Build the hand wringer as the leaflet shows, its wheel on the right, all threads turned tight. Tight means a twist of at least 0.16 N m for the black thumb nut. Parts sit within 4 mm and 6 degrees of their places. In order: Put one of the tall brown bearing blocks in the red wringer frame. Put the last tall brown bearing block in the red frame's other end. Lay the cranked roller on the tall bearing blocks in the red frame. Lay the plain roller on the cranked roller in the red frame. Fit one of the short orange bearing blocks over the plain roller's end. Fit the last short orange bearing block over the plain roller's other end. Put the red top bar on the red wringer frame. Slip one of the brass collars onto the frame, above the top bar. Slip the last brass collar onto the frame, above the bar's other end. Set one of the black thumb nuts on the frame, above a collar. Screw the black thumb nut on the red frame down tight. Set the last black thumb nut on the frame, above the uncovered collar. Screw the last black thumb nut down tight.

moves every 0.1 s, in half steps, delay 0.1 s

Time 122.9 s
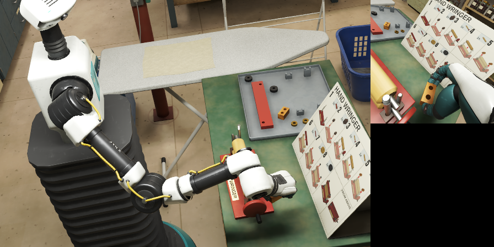C541 R523790484493597524588494548045t515515624i524575625m507575625r490542556l478542551e432763476

B494498474
B496499484
Rt502521496m499490498r500501500
hold
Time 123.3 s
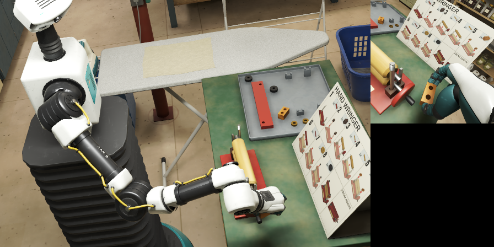C541 R515790473495597524591494542045t515515624i524575625m507575625r490542556l478542551e422763470

hold
hold
hold
hold
R493478515503506505500
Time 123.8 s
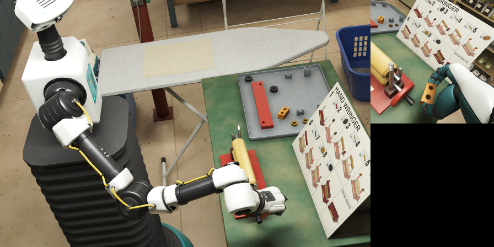C541 R516791473495597524591495542045t515516624i524575625m506575625r490543556l478542551e422763470

R489456530509514509500
R482430544513524508500
R473418551512532504500
R465416551509534496500
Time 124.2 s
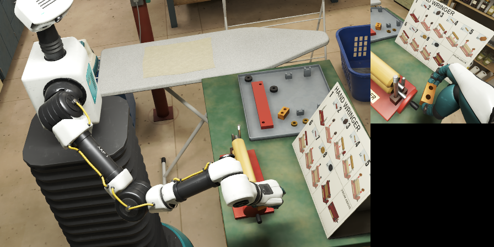C541 R514782479494595530595496531045t515516624i524575625m506575625r490543556l478542551e419765469

R465428547504532492500
R472460537501524492500
R482488527501516494500
R492504516500508497500
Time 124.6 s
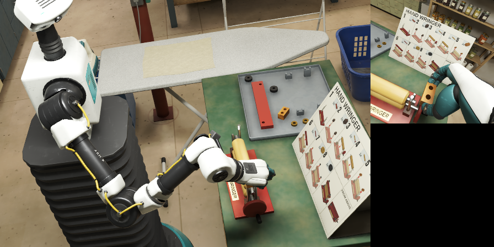C541 R508771487505594533599491512045t515516624i524575625m506575625r490543556l478542551e413769469

hold
hold
hold
hold
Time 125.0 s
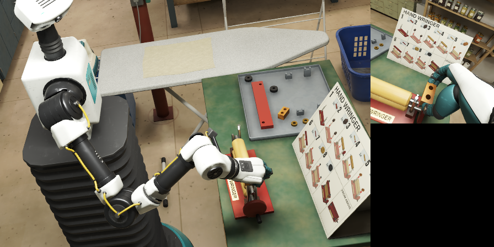C541 R508771488506594533599490509045t515516624i524575625m506575625r490543556l478542551e412770469

R498496501
hold
R499496498
hold
hold
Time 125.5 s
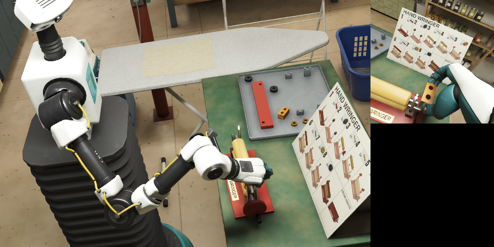C541 R508771488506594533599490509045t515516624i524575625m506575625r490543556l478542551e412769469

hold
R498496504
R499496508
R496496512
R498496514
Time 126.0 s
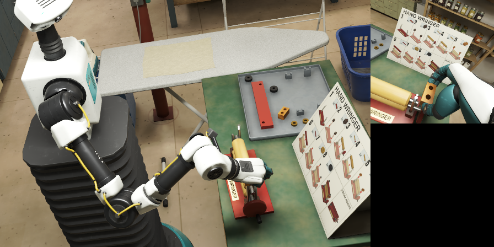C541 R508771489506594533599490509045t515516624i524575625m506575625r490543556l478542551e412770470

R496498515
R496498515
R496498515t500521497i499489498
R498498514
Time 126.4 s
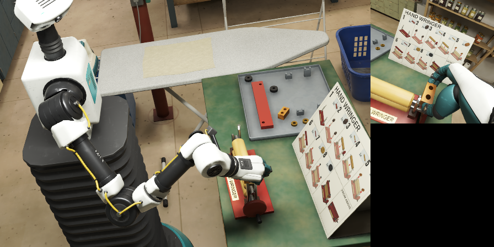C541 R507771491506594533599490509045t515516624i524575625m506575625r490543556l478542551e412771471

R498496514502502499500
R499496516
R498498514
R496502512
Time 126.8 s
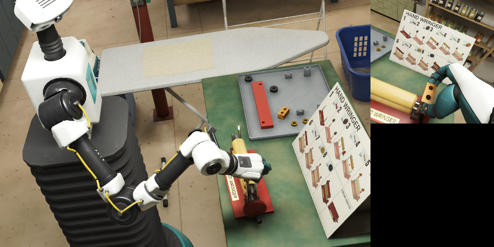C541 R507772493507594534599490508045t514515625i524575625m506575625r490543556l478542551e413773474

R497506510
R497508507t502521496
R500510503
R498510501
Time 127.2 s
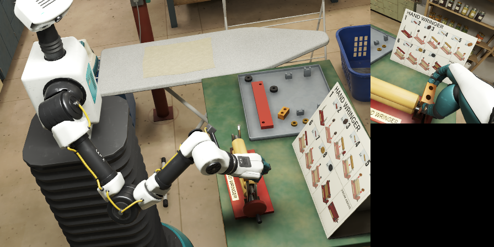C541 R507773494507594534599490508045t514515625i524575625m506575625r490543556l478542551e412774476

R498510501
R497508502
R497508502
R498508504
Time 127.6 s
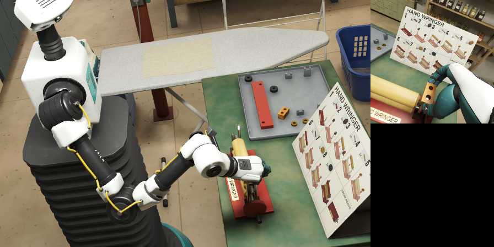C541 R507776494507594534599490508045t514515625i524575625m506575625r490543556l478542551e411774476

R500510503
R498510501
R498508501
R498504501
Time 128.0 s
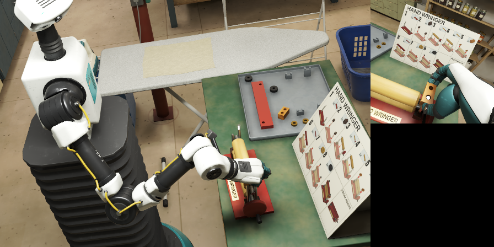C541 R507778494507594534599490508045t514515625i524575625m506575625r490543556l478542551e410775476

hold
Rt503521496
hold
hold
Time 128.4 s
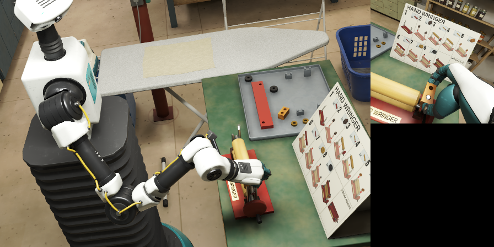C541 R507779494507594534599490508045t515515625i524575625m506575625r490543556l478542551e410775477

R498504504
R498512504
R497522502
R498528501
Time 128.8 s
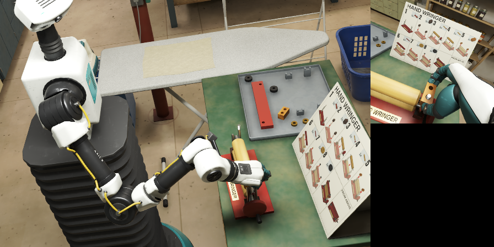C541 R507782494507594534599490508045t515515625i524575625m506575625r490543556l478542551e409776477

R500528503
R498522504
R497514502
R497508502
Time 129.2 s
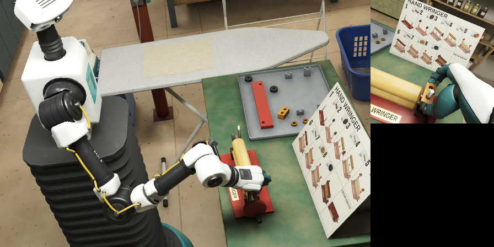C541 R507786494507594534599490508045t515515625i524575625m506575625r490543556l478542551e407777478

R500502503
hold
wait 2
Rt500511499i500494499m500495499
Rt499500500i500499500m500499500
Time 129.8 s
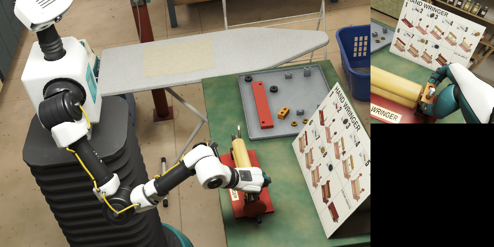C541 R507788494507594534599490508045t515515625i524575625m506575625r490543556l478542551e407778478

Rt500498500i500502500m500502500
Rt501496500i500505500m500504500
Rt501491500i500511500m500511500r500499502l500499501
Rt500492500r500500504l500500503
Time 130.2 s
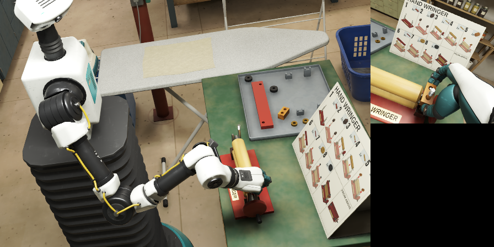C541 R507787494507594534599490508052t515512625i524579625m506578626r490543556l478542551e407778478

Rt500496500i500506500m500506500r500499503l500499504
Rr500498506l501497504
R498488501t500502500r500498505l501498505
R498472501r500499505
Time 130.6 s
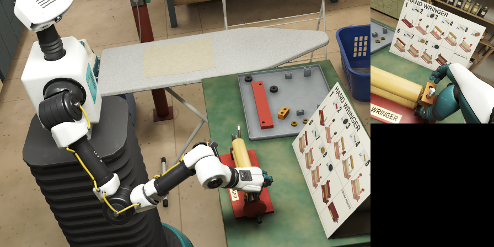C541 R507787494507594534599490508065t515506625i524586626m506586626r490541562l478539556e407777478

R498448501r500500502
R497428502498498501500r500500502l500500502
R493430500497496502500
R488450494495494506500
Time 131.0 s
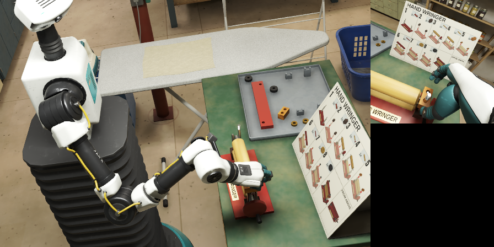C541 R507777494506594534599490509064t515507625i524586626m506586626r490540565l478539559e411774476

R487474492495494506500
R490488497
R496496501498498501500
hold
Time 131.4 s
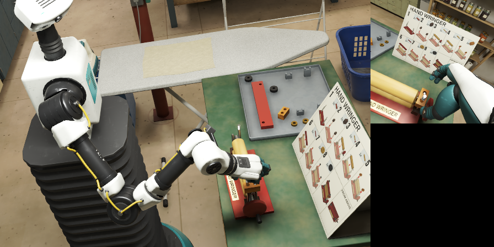C541 R505773493502595531599493512064t515507625i524586626m506586626r490540566l478539560e413772474

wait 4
R498496504
hold
hold
R500498503
hold
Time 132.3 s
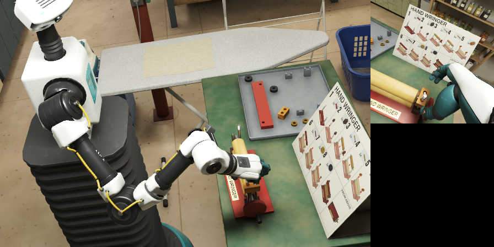C541 R505773493502595531599494513064t515507625i524586626m506586626r490540566l478539560e413772474

hold
B500500506
B500500517
B500499530
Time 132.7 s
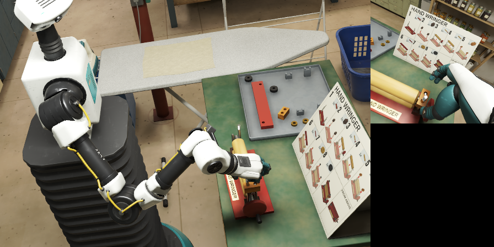C541 R506773495501595531599494515064t515507625i524586626m506586626r490540566l478539560e415772475

B499499542
B499499553
B499499562
B499499569
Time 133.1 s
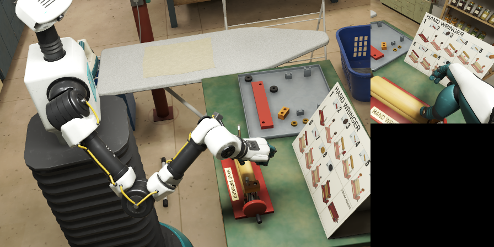C541 R514773515497595531596494529064t515507625i524586626m506586626r490540566l478539560e426772482

B499499575
B499498579
B499498581
B499498580
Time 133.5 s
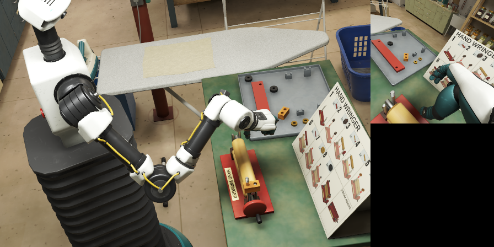C541 R518773544491595529588494547064t515507625i524586626m506586626r490540566l478539560e437772492

B500499577
B500499572
B499499564
B499499557
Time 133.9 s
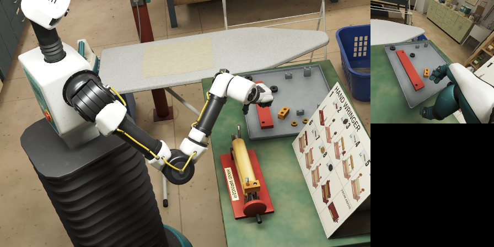C541 R517773579484595526574494567064t515507625i524586626m506586626r490540566l478539560e452772511

B499499546
B500499535
B500499522
B500500510
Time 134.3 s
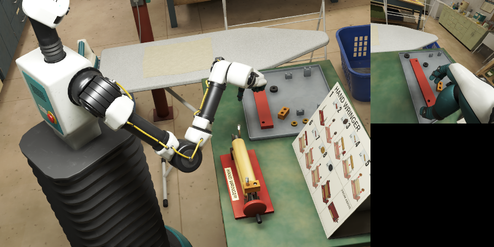C541 R513773594481595524566494575064t515507625i524586626m506586626r490540566l478539560e456772520

hold
hold
R510510505495498491500
R527526511492496483500
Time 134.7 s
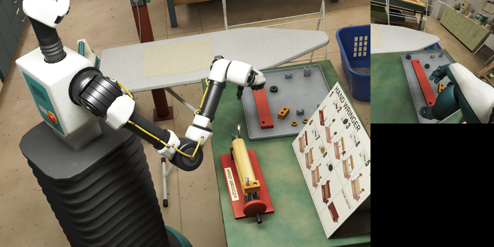C541 R514774595483596523566494575064t515507625i524586626m506586626r490540566l478539560e456773521

R548546519487492474500
R562558524483492470500
R575566532481492470500
R581572536481494470500
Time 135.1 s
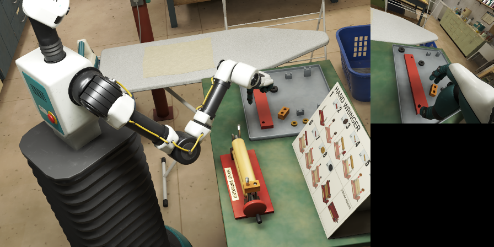C541 R526785599499599513560490579064t515507625i524586626m506586626r490540566l478539560e453774533

R582574539481494474500
R579574536482496478500
R567570529486498482500
R550562521491500487500
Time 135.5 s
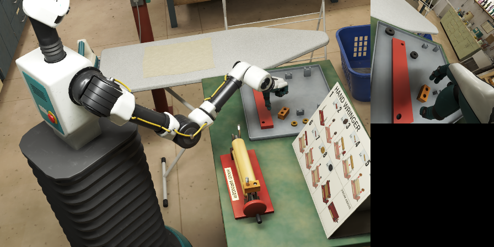C541 R543800606513599501556492582064t515507625i524586626m506586626r490540566l478539560e456768547

R529550511495500491500
R516536506
R504518500
R500504500
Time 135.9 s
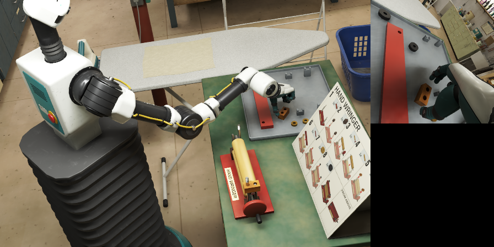C541 R548809607516599499556492583064t515507625i524586626m506586626r490540566l478539560e457765550

hold
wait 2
R498498500
R498502500
R500506502500502498500
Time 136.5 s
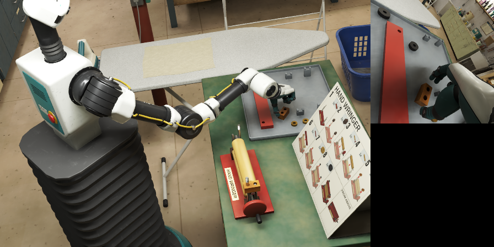C541 R548809607516599499556492582064t515507625i524586626m506586626r490540566l478539560e457765551

R500506502
R498506502
R498506500
R498508498
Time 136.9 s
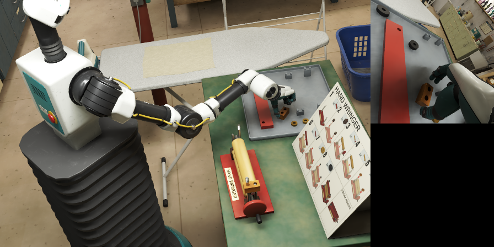C541 R548811607517599499557491582064t515507625i524586626m506586626r490540566l478539560e457765551

R500506498
R500506500
R500506500
R498506500
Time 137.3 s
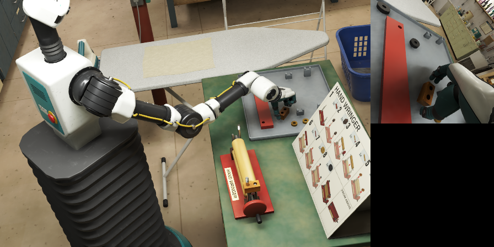C541 R549813607517599499557491582064t515507625i524586626m506586626r490540566l478539560e457765551

R498504500
R498504500
hold
hold
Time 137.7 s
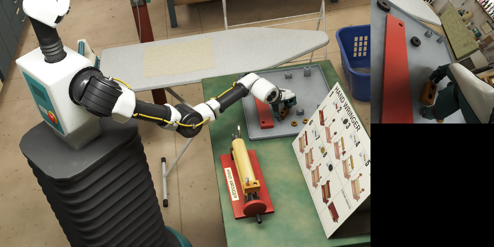C541 R549815607517599499557491582064t515507625i524586626m506586626r490540566l478539560e457764552

hold
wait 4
R496494502
hold
hold
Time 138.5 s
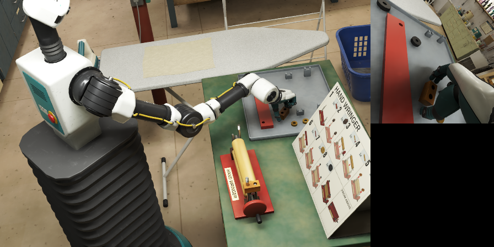C541 R549815607517599499557491582064t515507625i524586626m506586626r490540566l478539560e457764552

hold
Rt500503500i500495500m500495500
hold
Rt500503500m500495500
Rt500503500i500495500m500494500
Rt500503500i500495500m500494500
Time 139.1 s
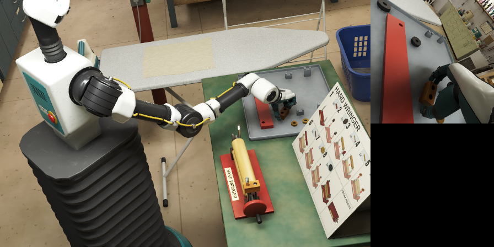C541 R549815607517599499557491582056t515510625i524582626m506581626r490540566l478539560e457764552

Rt500503500i500495500m500494500
Rt500504500i500495500m500494500
Ri500495500m500494500
Rt500499500i500494500m500500499
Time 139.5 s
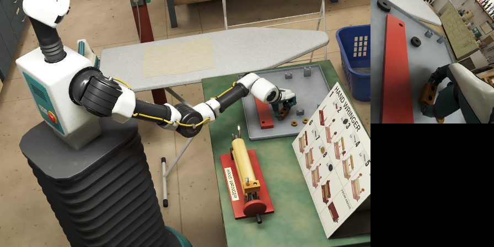C541 R549815607517599499557491582047t515512625i524575626m506574626r490540566l478539560e457764552

Rt500504500i500498500m500497499
Rt500513498i499496499m500494498r500500498l501500498
Rt501522496i499493498m500490497r500500497
R496486500t501523496i499491498m500490497l501501497
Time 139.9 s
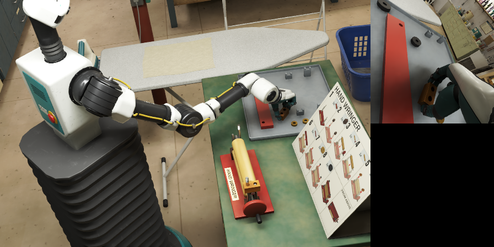C541 R549815607517599499557491582045t515513624i524574625m506574625r490540564l479539558e457764552

R496464500t501522496i499489498m500488497r500500497l501501497
R495436493502502500500r500500497
R488414485502504502500l500500498
R475404467502508502500r500500497l500500498
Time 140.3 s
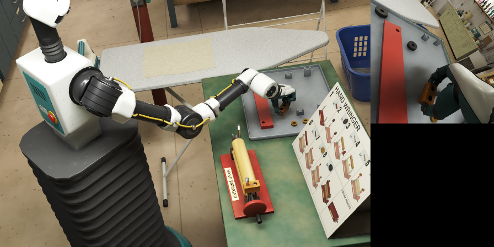C541 R548805606516599500558491581045t515514624i524573625m507573626r490540561l479540555e457766549

R461402450504514502500
R449408430506518505500r500501497l500501498
R442416422506520505500
R438426417506522505500r500501498l500501498
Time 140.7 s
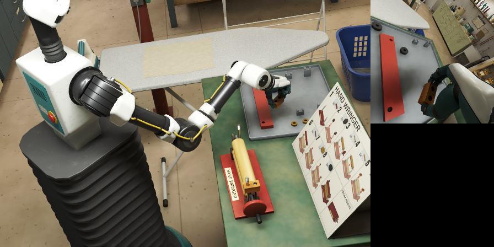C541 R539787594515599501566489574045t515514624i524573625m507573626r490541558l478541553e454772537

R436432415504526504500
R432438415504530504500
R426442416502534502500t502522496i499490498r500501499l500501499
R422448416498540502500
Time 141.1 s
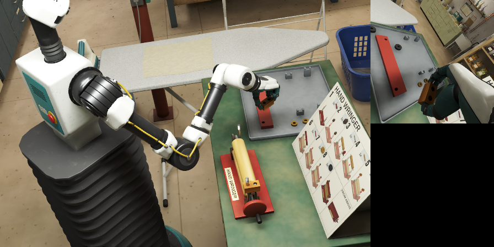C541 R527775577513599501580488559045t515514624i524573625m507573626r490541557l478541552e451776519

R420454415496542500500
R416460415492546499500
R414468415490548501500
R419482423490548501500
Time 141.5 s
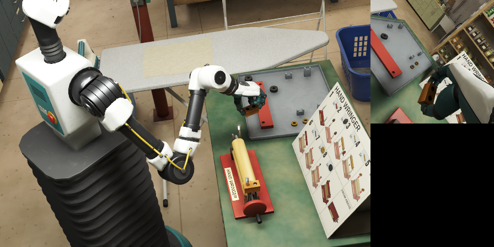C541 R513768562514599495592489537045t516514624i524573625m507573626r490542556l478542551e448777510

R430500435492542501500
R451516453494530501500
R471526473494518501500
R487524489
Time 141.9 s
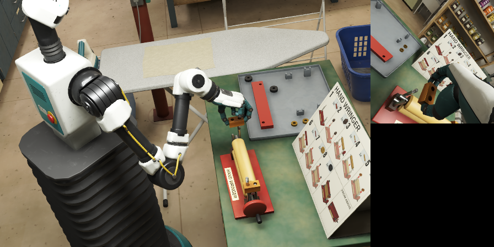C541 R500770549511599487599490513045t516514624i524573625m507573626r490542556l478542551e438782510

R494514499
hold
hold
hold
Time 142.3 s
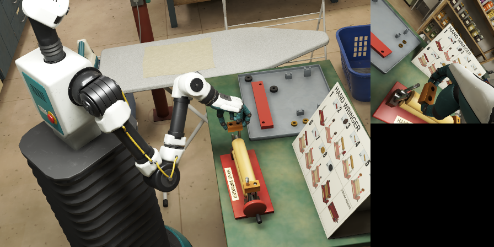C541 R500772549511598486599491512045t516514624i524573625m507573626r490542556l478542551e436783510

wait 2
R500498504
hold
R500498504
R500498504
hold
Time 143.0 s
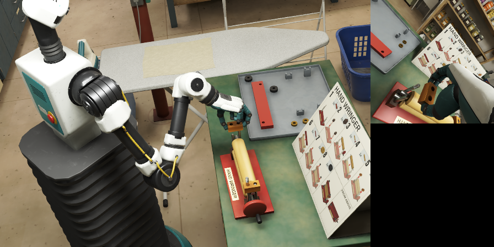C541 R500772549511598486599491512045t516514624i524573625m507573626r490542556l478542551e436783510

hold
hold
R497498508
R497498512
R496498516498498502500
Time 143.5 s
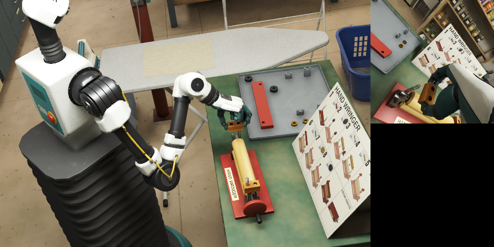C541 R500772550511598486599491512045t516514624i524573625m507573626r490542556l478542551e435784512

R498498516
R498498516
R499498514498498500500t500522496m499488496r499501499
R497498514
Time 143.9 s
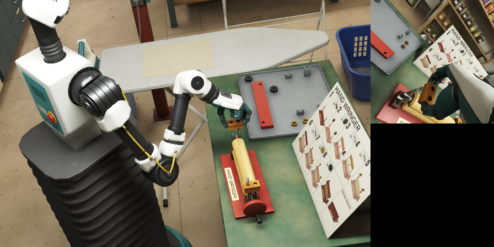C541 R500772552510598485599492513045t516514624i524573625m506573625r490542556l478542551e434785519

R499496514498498500500
R499498514
R499500512
R497504510498500500500
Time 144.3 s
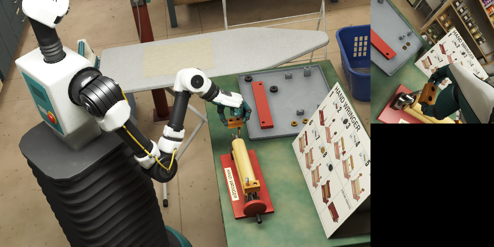C541 R500773554510598484599492514045t515514624i524573625m506573625r490543556l478542551e432786523

R497506506
R498508504
R498510502
R498510502
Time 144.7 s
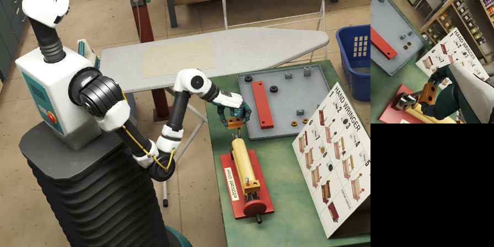C541 R500774555510598484599492514045t515514624i524573625m506573625r490543556l478542551e430786524

R496510502
R498508502
R498508502
R498510502
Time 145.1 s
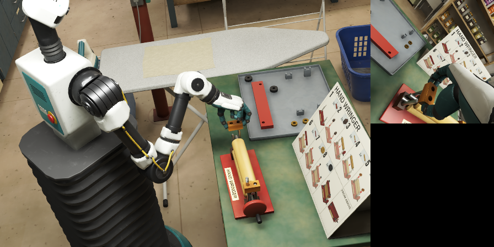C541 R500777555510598484599492514045t515514624i524573625m506573625r490543556l478542551e429787523

R496510502
R496508502
R498508502
hold
